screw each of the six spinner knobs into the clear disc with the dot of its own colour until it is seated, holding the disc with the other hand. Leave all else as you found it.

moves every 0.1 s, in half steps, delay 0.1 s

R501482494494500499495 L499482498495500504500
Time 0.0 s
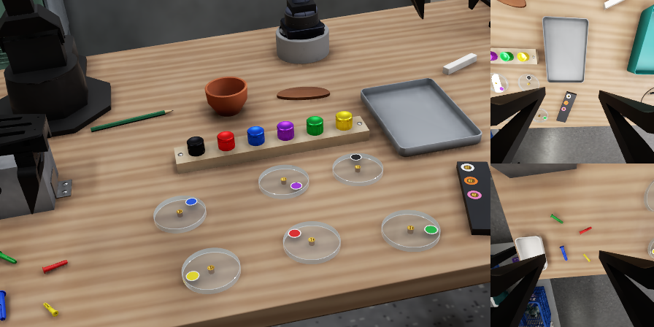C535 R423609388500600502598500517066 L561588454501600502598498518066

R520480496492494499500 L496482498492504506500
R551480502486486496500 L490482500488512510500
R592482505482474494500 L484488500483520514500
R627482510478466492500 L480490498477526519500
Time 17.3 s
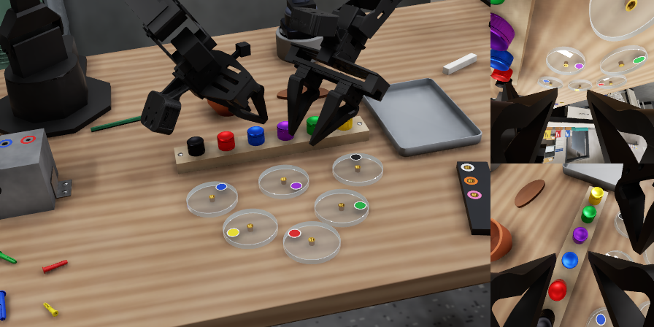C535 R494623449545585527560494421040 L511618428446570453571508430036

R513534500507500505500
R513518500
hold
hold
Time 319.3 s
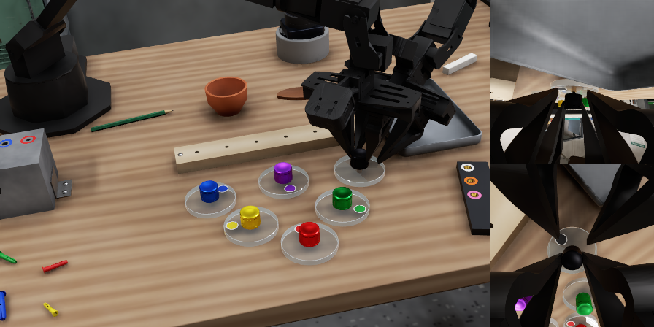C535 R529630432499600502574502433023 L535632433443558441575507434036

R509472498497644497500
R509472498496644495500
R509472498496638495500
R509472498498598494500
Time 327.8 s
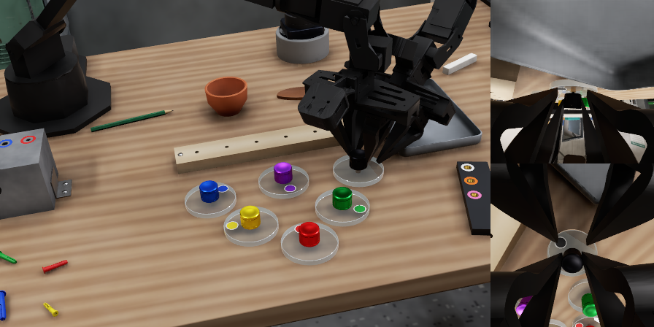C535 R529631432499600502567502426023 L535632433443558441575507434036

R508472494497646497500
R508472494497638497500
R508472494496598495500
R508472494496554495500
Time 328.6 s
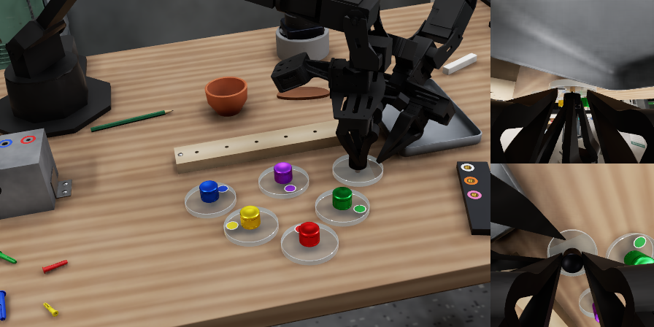C535 R529631432499600502478502402023 L535632433443558441575507434036

R508466494495370491500
R508466494495360491500
R506466495496356493500
R506466495496356493500
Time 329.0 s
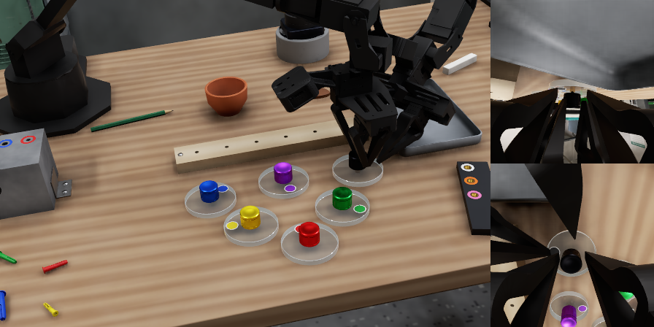C535 R529631432500600502538502407031 L535632433443558441575507434036

R508466494496356493500
R511466494495356491500
R511464494495356491500
R511466494495354491500
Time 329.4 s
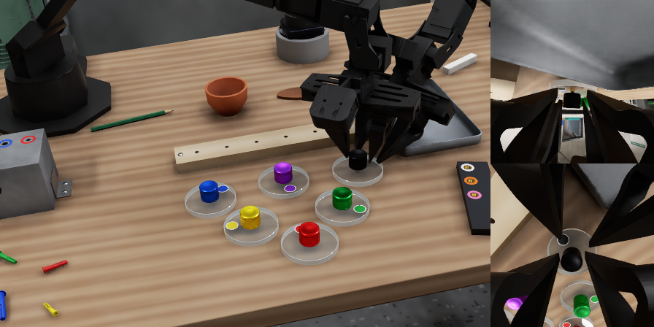C535 R528631432499600502594502466031 L535632433443558441575507434036

R511466494495354491500
R511466494495354491500
R511466494495354491500
R511466494495354491500
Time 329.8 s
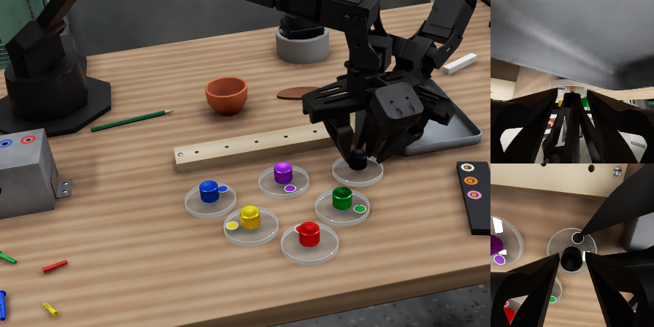C535 R528631432499600502588500547031 L535632433443558441575507434036

R511466494495354491500
R511466494495362491500
R511466494495402491500
R511466494495446491500
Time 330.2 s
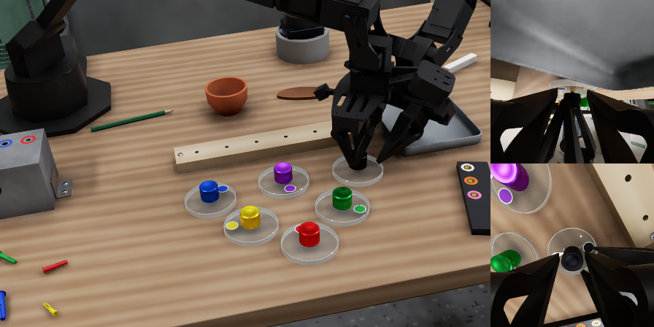C535 R528631432499600502525498597031 L535632433443558441575507434036

hold
R511466494496494493500
hold
hold
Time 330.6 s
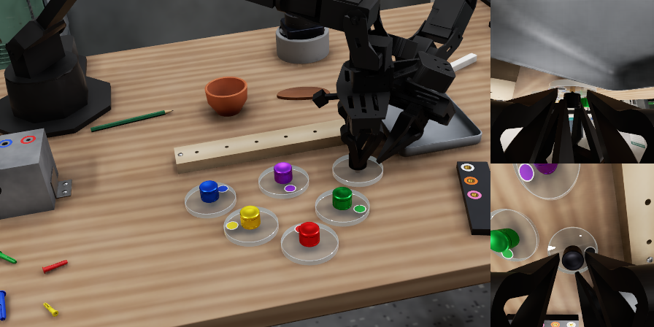C535 R529631432499600502502498600031 L535632433443558441575507434036

R511468494498546494468
R511470494498592494500
R511472494498630494500
R509474492496642495500
R511474494496646495500
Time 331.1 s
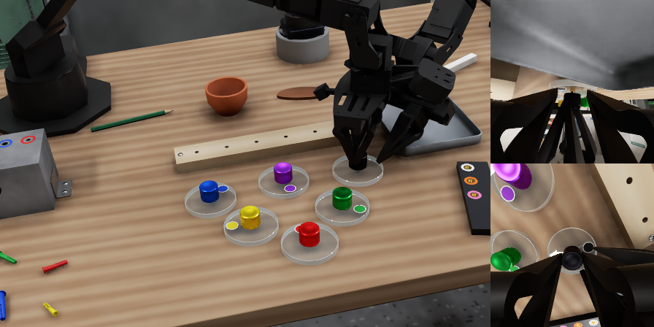C535 R529630432499600502540498591024 L535632433443558441575507434036

R509474495499646496500
R509474495499644496500
R509474495499644496500
R509474495497646497500
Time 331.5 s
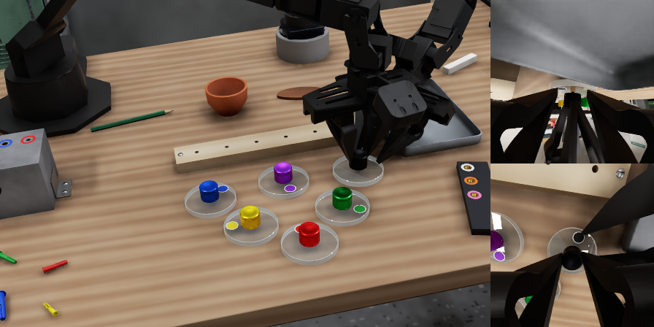C535 R528630432499600502595500531023 L535632433443558441575507434036

R509474495497646497500
R509474495496646495500
R509474495496644495500
R510474497496646495500
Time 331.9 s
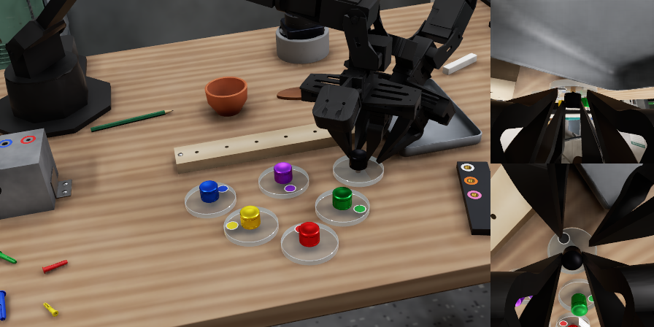C535 R528630432499600502587502450023 L535632433443558441575507434036

R509474498499646496500
R509474498499646496500
R509474498499638496500
R509474498498598494500
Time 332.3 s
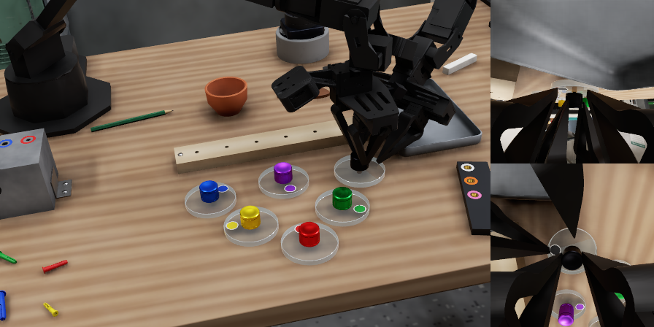C535 R529630431499600502511502401023 L535632433443558441575507434036

R509474498498554494500
hold
hold
R509474498498456494510
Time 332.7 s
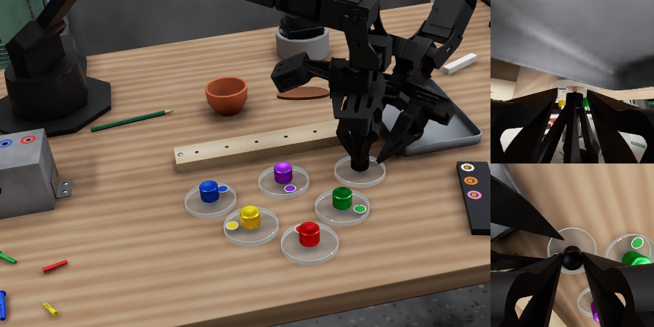C535 R529630431499600502478502402023 L535632433443558441575507434036

R509472498496408493508
R509472498496370493500
R509472498496358493500
R509472498496356493500
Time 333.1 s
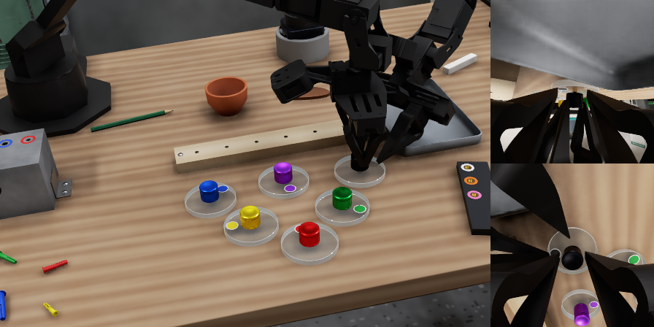C535 R529630431499600502517502402031 L535632433443558441575507434036

R509472498496354493500
R509472498496354493500
R510472497496354493500
R510472497496356493500
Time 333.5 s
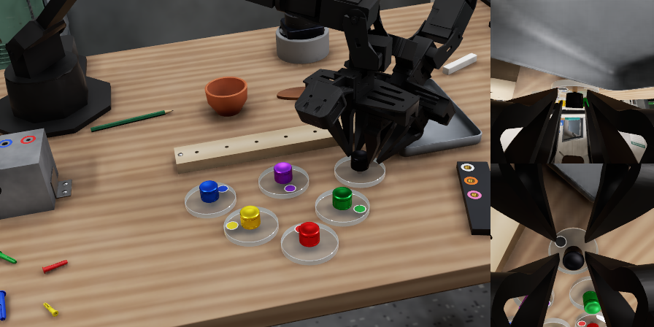C535 R529630432499600502590502456031 L535632433443558441575507434036

R510472497495356491500
R510472497495354491500
R510472497495354491500
R509472498496354493500
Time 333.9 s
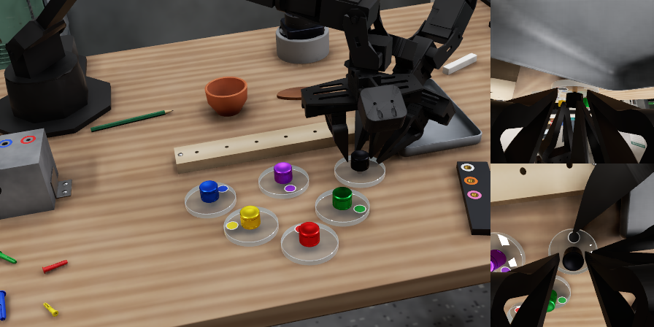C535 R529630431500600502596500527031 L535632433443558441575507434036

R507472499496354493500
R507472499496354493500
R509472498496362493500
R509472498496402493500
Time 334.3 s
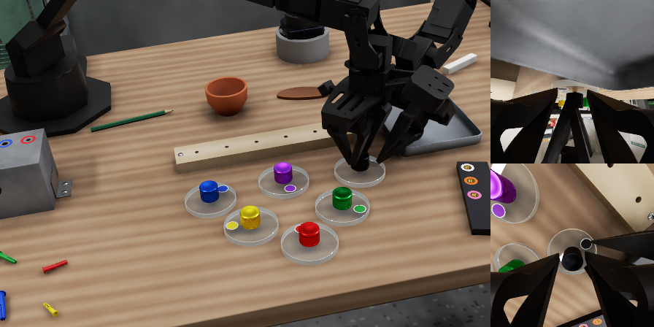C535 R529630431500600502534498594031 L535632433443558441575507434036

R509472498498446494500
hold
hold
R510474497498544494468
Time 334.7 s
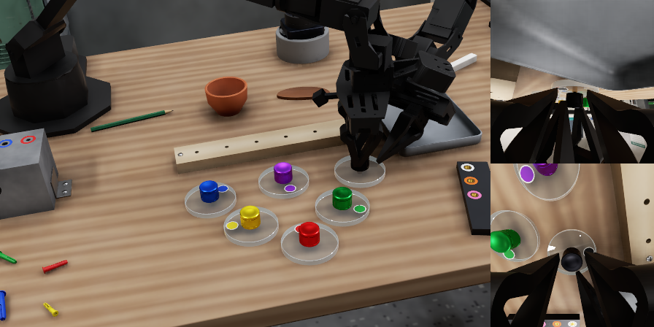C535 R529630432499600502503498600031 L535632433443558441575507434036

R510476497496592495500
R510476497496630495500
R510476497497642497500
R509476495497644497500
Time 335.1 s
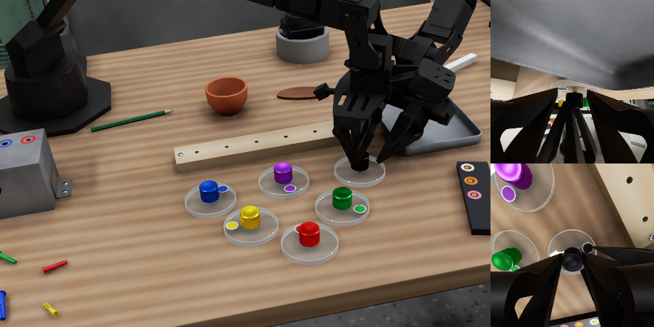C535 R529630432499600502550499587023 L535632433443558441575507434036

R509476495497644497500
R509476495497644497500
R508476494497646497500
R508476494497646497500
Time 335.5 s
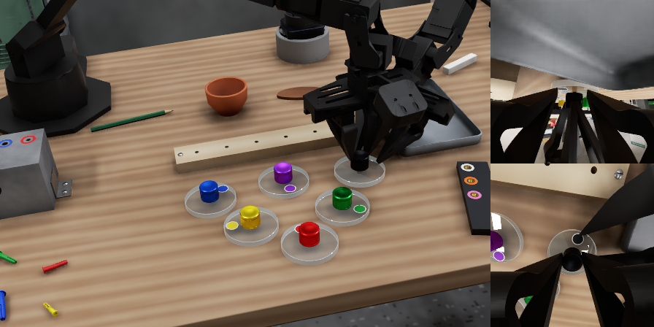C535 R529630432499600502595500531023 L535632433443558441575507434036

R508476494497646497500
R506478492497646497500
R506478492497646497500
R506478492497646497500
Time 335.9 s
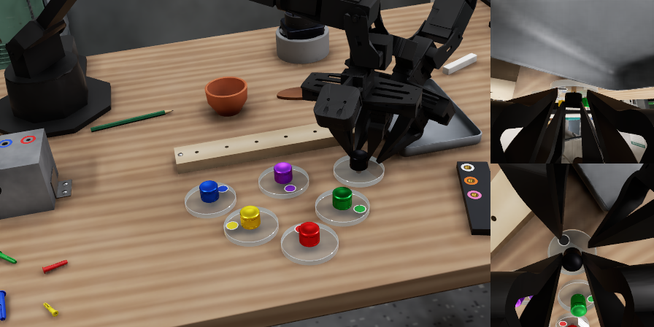C535 R529630432499600502587502450023 L535632433443558441575507434036

R505478493497646497500
R505478493497646497500
R506478495499638496500
R506478495499600496500
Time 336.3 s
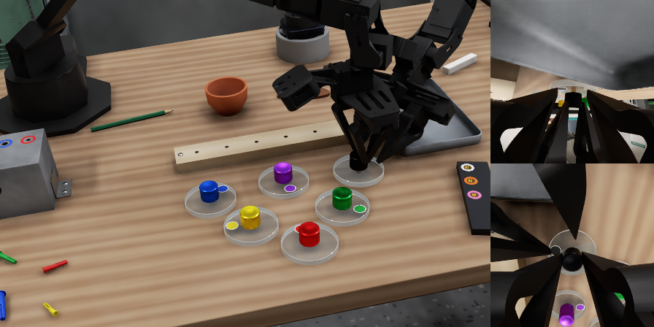C535 R529630432499600502521502402023 L535632433443558441575507434036

hold
hold
hold
R505478496498456494510
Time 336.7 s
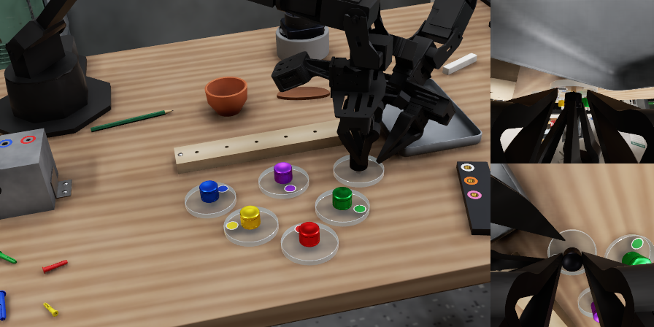C535 R529630432500600502479502402023 L535632433443558441575507434036

R505478496498410494508
R505478496496372493500
R505478496496360493500
R505478496496356493500
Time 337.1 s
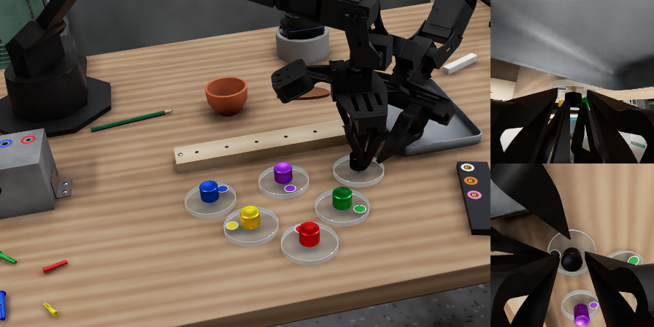C535 R529630432500600502518502402031 L535632433443558441575507434036

R505474496496356493500
R505472496496356493500
R505472496496356493500
R505472496496354493500
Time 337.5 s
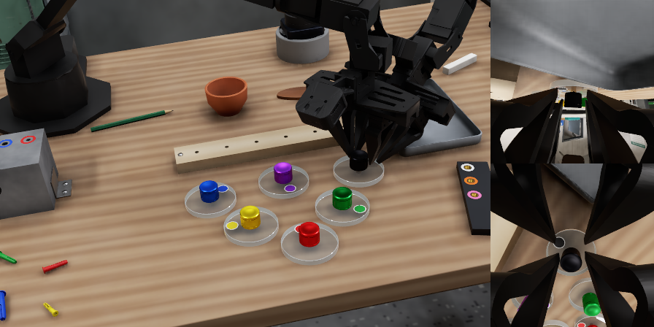C535 R529631432500600502585501447031 L535632433443558441575507434036

R506472495496354493500
R506472495496356493500
R506472495496356493500
R506472495496356493500
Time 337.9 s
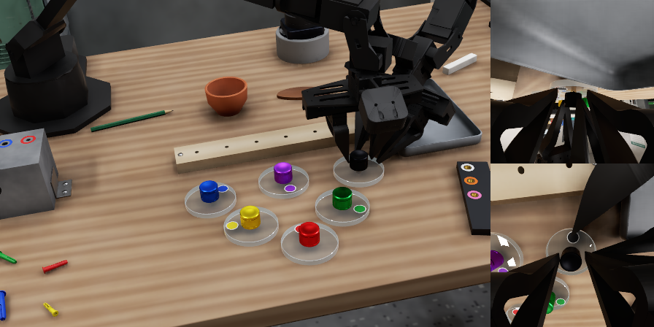C535 R529631432500600502596500528031 L535632433443558441575507434036

R506472495496356493500
R506472495496356493500
R508472494496362493500
R509472495496402493500
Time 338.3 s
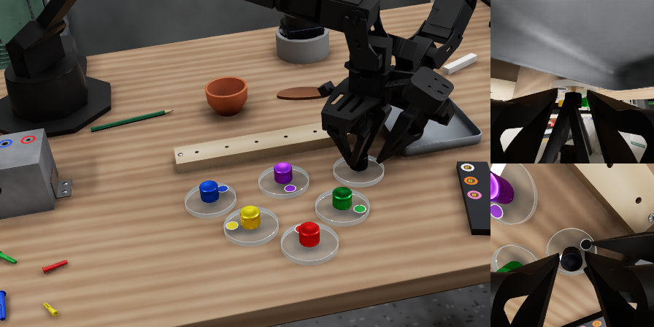C535 R529631432499600502544498590031 L535632433443558441575507434036

R509472495496446493500
hold
hold
R508472494496544495469
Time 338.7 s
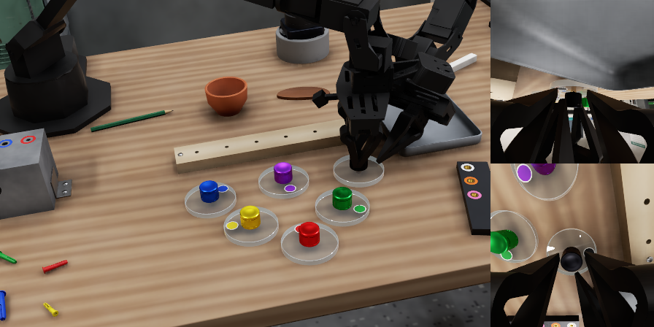C535 R529631432499600502503498600031 L535632433443558441575507434036

R508472494496592495500
R508472494497630497500
R509472495497642497500
R509472495497644497500
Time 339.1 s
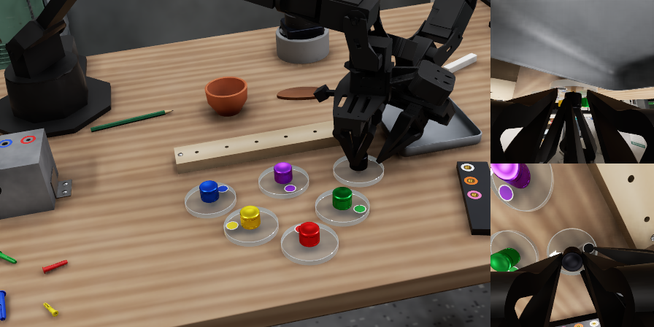C535 R529631432499600502550499587023 L535632433443558441575507434036

R509472495497644497500
R509472495496644495500
R511472494496644495500
R511472494496646495500
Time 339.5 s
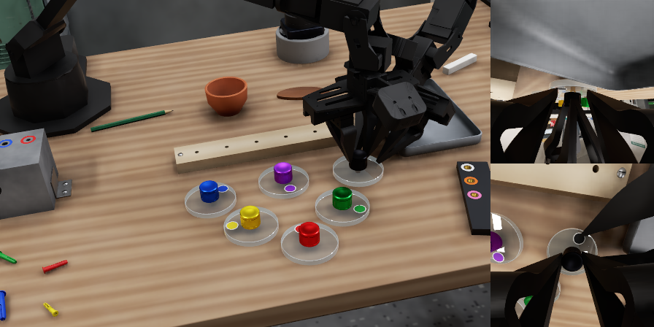C535 R528631432499600502595500531023 L535632433443558441575507434036

R509472495498646494500
R509472495498646494500
R509472495499646496500
R507472496499646496500
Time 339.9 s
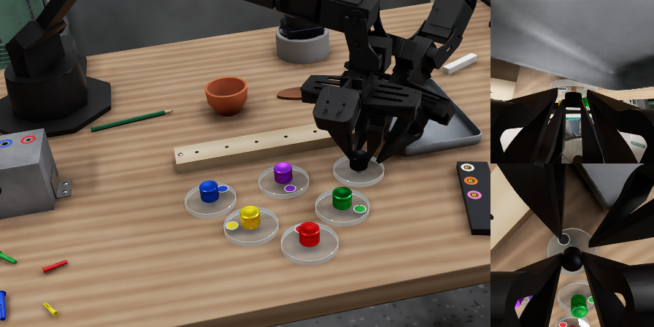C535 R529631432499600502587502450023 L535632433443558441575507434036

R507472496499646496500
R507472496497644497500
R507472496497638497500
R507472496499598496500
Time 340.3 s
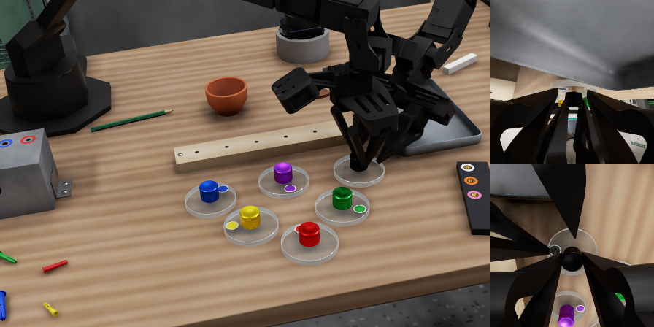C535 R529631432499600502521502402023 L535632433443558441575507434036

R507472496498554494500
hold
hold
R507470496496456493510
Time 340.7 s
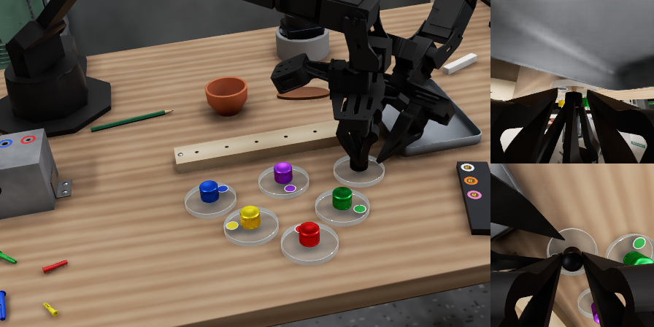C535 R529631432499600502479502402023 L535632433443558441575507434036

R507470496496408493508
R507470496496370493500
R507468496496358493500
R507468496496356493500
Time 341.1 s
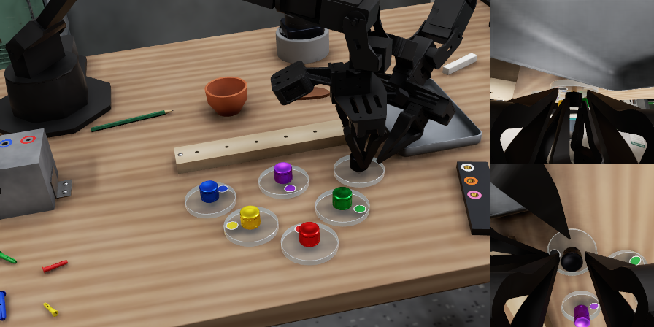C535 R529631432499600502518502402031 L535632433443558441575507434036

R509468495495356491500
R511468494495356491500
R511468494495354491500
R509468495495354491500
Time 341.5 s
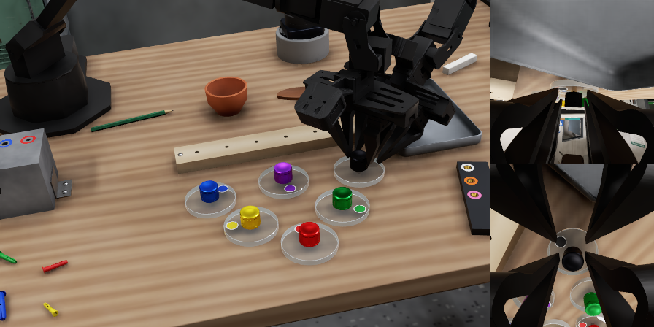C535 R529631432499600502585502447031 L535632433443558441575507434036

R509468495495354491500
R509468495495356491500
R509468495495356491500
R509468495496354493500
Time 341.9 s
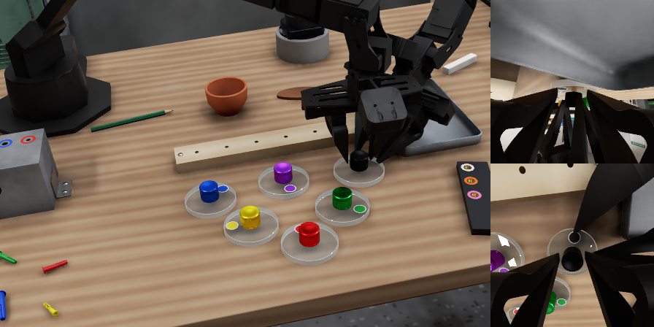C535 R529631432499600502596500527031 L535632433443558441575507434036

R509468495496354493500
R509468495496354493500
R512470495495362491500
R512472495495402491500
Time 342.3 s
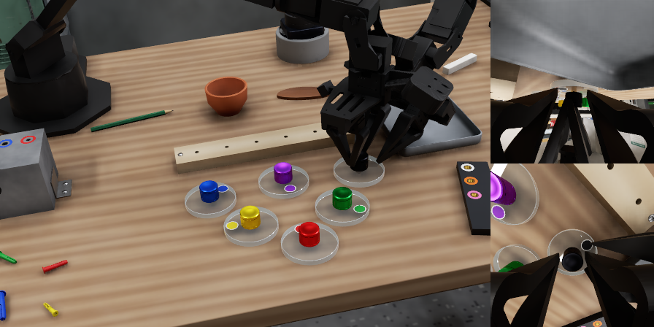C535 R528630432499600502534498594031 L535632433443558441575507434036

R512472495496446493500
hold
hold
R509474495498544494468
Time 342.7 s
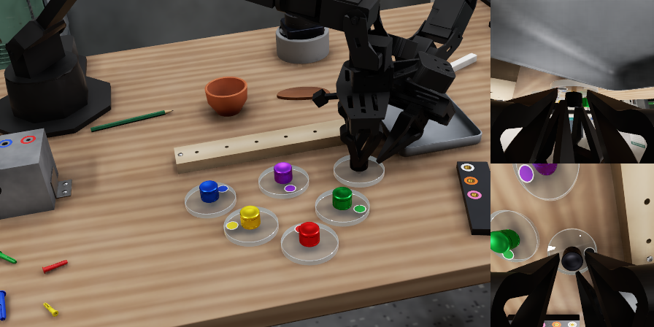C535 R529630432499600502503498600031 L535632433443558441575507434036

R509476495496592495500
R509476495497630497500
R509476495497642497500
R509476495497644497500
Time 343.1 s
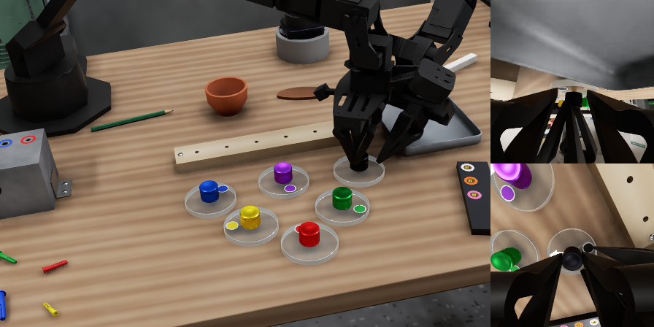C535 R529630432499600502541498591024 L535632433443558441575507434036

R509476495497644497500
R509476495497644497500
R509476495497646497500
R509476495497646497500
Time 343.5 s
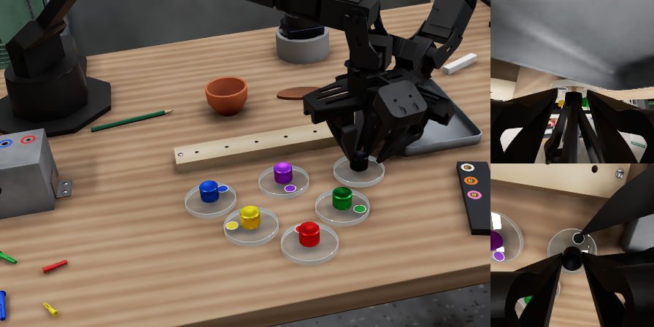C535 R529630432499600502595500531024 L535632433443558441575507434036

R509478495497646497500
R509478495497644497500
R507478496497644497500
R507478496497646497500
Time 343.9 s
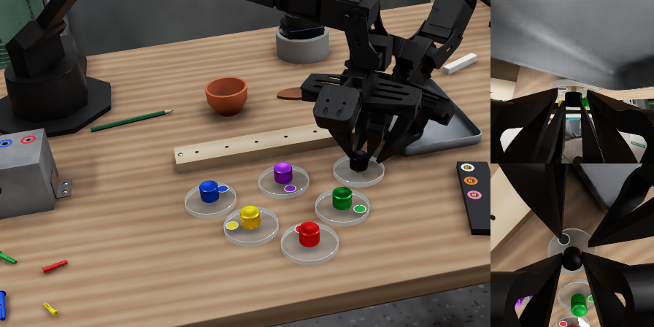C535 R529630432499600502587502450024 L535632433443558441575507434036

R507478496497646497500
R507478496497646497500
R507478496499638496500
R507478496498598494500
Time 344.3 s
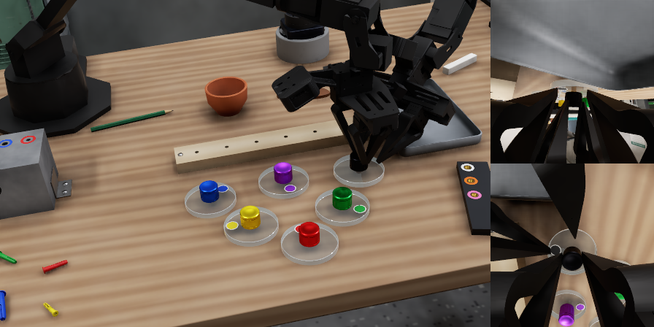C535 R529630432499600502521502402024 L535632433443558441575507434036

R507478496498554494500
hold
hold
R507478496498456494510
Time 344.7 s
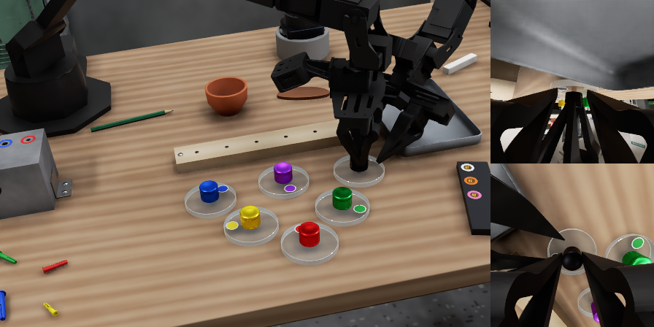C535 R529630432499600502478502402024 L535632433443558441575507434036

R507478496498408494508
R507478496496370493500
R507478496496358493500
R507478496496356493500
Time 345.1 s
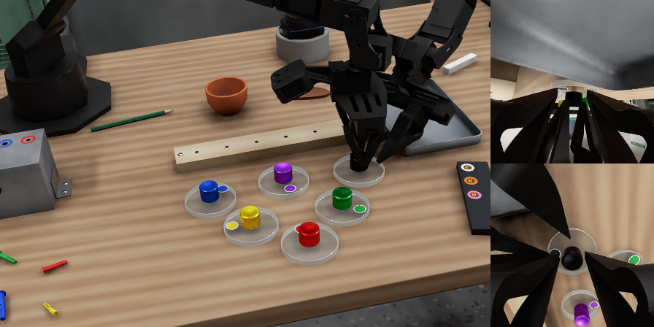C535 R529630432499600502528502404032 L535632433443558441575507434036

R507478496496356493500
R506478498498356494500
R506478498498354494500
R506478498498354494500
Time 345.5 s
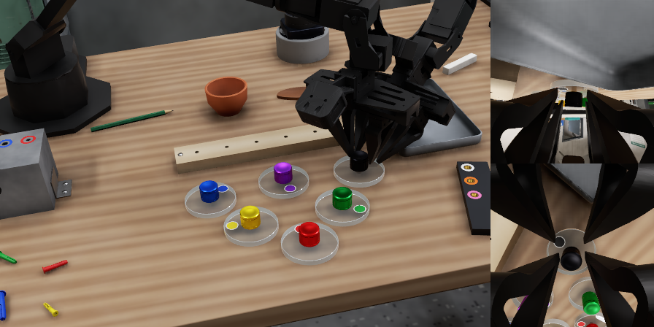C535 R529630432500600502585501447032 L535632433443558441575507434036

R507478496496354493500
R509478495496356493500
R509478495496356493500
R507478496496356493500
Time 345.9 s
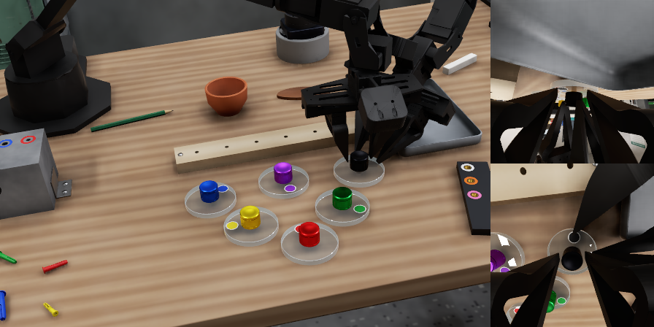C535 R529630432499600502596500528032 L535632433443558441575507434036

R507478496496354493500
R507476496496354493500
R507476496496362493500
R507476496498402494500
